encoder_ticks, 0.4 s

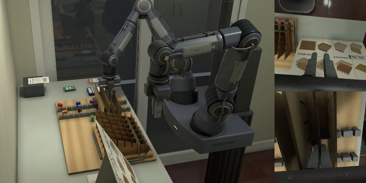R joints 30 32 22 112 -47 45 -64, 417 -286 72, 0 1 -100, -100 1 0, 3. L joints -16 3 -21 91 -19 85 -4, 389 331 345, 0 0 -100, 1 100 0, 14. Torso joints 588. Base. Camera 780 1313 987, -27 -84 -47, -96 29 4
2385,2415,2304,3319,1510,2557,1320,3,1868,2083,1812,3083,1830,3013,2006,14,588,0,0,2048

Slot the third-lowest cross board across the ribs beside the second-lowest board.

2389,2390,2319,3316,1535,2582,1301,0,1868,2082,1812,3083,1830,3013,2006,14,588,0,0,2048
